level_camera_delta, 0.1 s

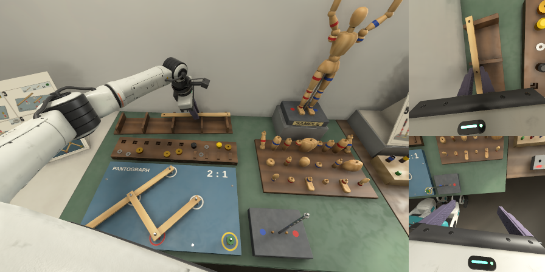R 387 264 30, 0 100 0, 96 0 -28, 128. L -37 513 563, 21 94 26, 1 27 -96, 20. Base. Head 16 50. Camera 564, 0 76 65, 100 0 0

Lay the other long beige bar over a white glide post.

R500500500 L500495499500500500480 B500500500
